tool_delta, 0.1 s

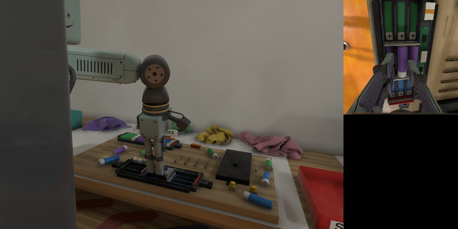R -24 254 580, 6 99 16, 34 -17 92, 23. Base. Camera 316, 1 20 98, 100 -5 0

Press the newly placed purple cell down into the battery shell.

R500493498516500500500 B500500500
